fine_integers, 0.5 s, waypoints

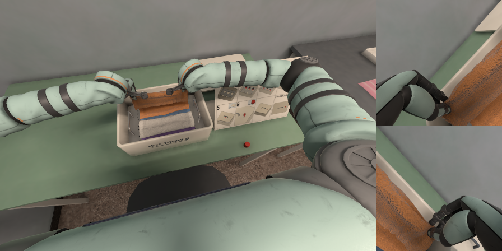R 502 -92 968, 11 0 -99, 99 -1 11, 1, tips 15 32 104, 22 46 105, 5 45 105. L 503 114 968, 10 0 -99, -99 0 -10, 1, tips 13 -30 105, 18 -44 106, 2 -43 105. Base. Camera 98 -15 1403, 45 -12 -88, -22 -97 2
50212,-9182,96751,21738,21575,1103,133,1494,3169,10380,2185,4613,10514,458,4512,10453,50298,11379,96762,-21646,21720,-1100,112,1266,-2961,10488,1789,-4355,10594,189,-4311,10486,0,0,0

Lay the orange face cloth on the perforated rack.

53958,-9279,91759,20018,20207,3998,0,1612,5674,9168,1604,3005,9687,438,3699,10031,53801,11177,91811,-20206,19893,-4046,0,1583,-5827,9119,1490,-2266,9497,376,-3530,10080,1,-17,-1
